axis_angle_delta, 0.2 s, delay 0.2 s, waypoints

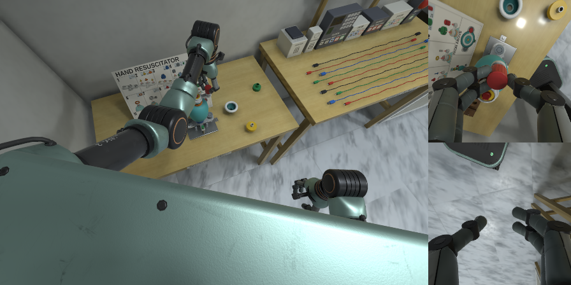R 268 -275 917, 0 0 -100, 92 40 0, 35, tips 0 -27 146, 12 25 147, -12 26 147. L 622 139 994, 0 0 -100, -59 -81 0, 17, tips 0 16 144, 12 -19 146, -12 -17 146. Base. Camera 112 11 1605, 41 8 -91, 20 -98 0

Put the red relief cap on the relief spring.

right position: 0.0 0.0 0.0; rotation: -0.11 0.03 0.99 0.3; gripper: 3.5; thumb: 0.0 0.0 0.0; index: 0.0 0.0 0.0; middle: 0.0 0.0 0.0
left position: 0.0 0.0 -0.6; rotation: 0.14 -0.99 0.08 0.1; gripper: 0.3; thumb: 0.0 -2.6 -1.4; index: 0.0 2.2 -0.9; middle: 0.0 2.2 -0.9
base: 0.0 0.0 -0.1
